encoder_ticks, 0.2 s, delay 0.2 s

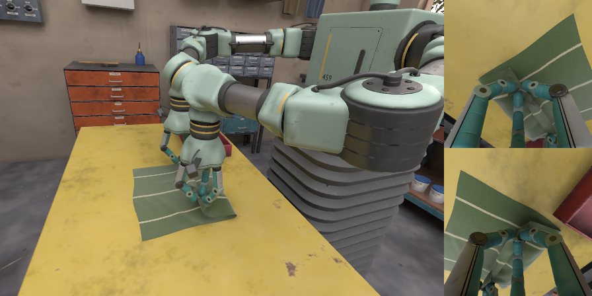R joints 86 23 -101 90 -121 92 41, 520 -91 43, 0 0 -100, -100 0 0, 10, tips 0 -15 144, 10 6 143, -11 5 143. L joints 77 24 -87 92 -136 106 34, 514 89 43, 0 0 -100, 100 0 0, 11, tips 0 16 144, 11 -6 143, -11 -6 143. Torso joints 352. Base. Camera 654 512 373, -36 -83 -42, -93 36 8
3028,2309,894,3078,667,3093,2515,10,0,-15,144,10,6,143,-11,5,143,2924,2317,1053,3094,501,3257,2439,11,0,16,144,11,-6,143,-11,-6,143,352,0,0,2048

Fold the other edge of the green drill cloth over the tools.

3036,2283,895,2983,695,3095,2442,49,0,-32,147,28,17,147,-28,16,147,2943,2289,1052,2996,525,3248,2374,49,0,33,147,29,-16,147,-28,-16,147,352,0,0,2048
